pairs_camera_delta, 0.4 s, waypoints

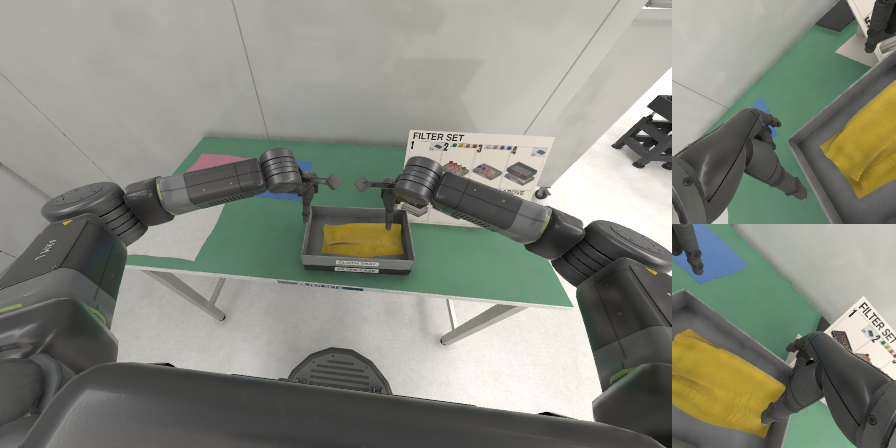R 142 -41 637, 0 62 78, 2 -78 62, 71, tips 15 -12 123, 16 104 124, 6 44 75, -10 40 66, -22 39 60. L -73 -59 650, 0 62 78, -19 77 -61, 72, tips 15 12 123, 15 -106 124, 6 -43 75, -10 -40 66, -22 -40 59. Base. Head 6 52. Camera 631, 0 -61 -79

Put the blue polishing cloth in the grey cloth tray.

R: position x=-3 y=-1 z=+1 rotation rx=-0.1 ry=+0.2 rz=-0.1 grip=+1 thumb thumb_x=+0 thumb_y=+0 thumb_z=+0 index index_x=+0 index_y=+2 index_z=+0 middle middle_x=+0 middle_y=+0 middle_z=+0 ring ring_x=+0 ring_y=+0 ring_z=+0 little little_x=+1 little_y=+1 little_z=-1 | L: position x=-3 y=+0 z=+2 rotation rx=-0.1 ry=+0.2 rz=-0.1 grip=-1 thumb thumb_x=+0 thumb_y=+0 thumb_z=+0 index index_x=+0 index_y=+1 index_z=+0 middle middle_x=+0 middle_y=+0 middle_z=+0 ring ring_x=+0 ring_y=+0 ring_z=+0 little little_x=+0 little_y=+0 little_z=+0 | base forward=+16 left=+65 turn_left=+0.1 | head pan=+0.2 tilt=-0.1
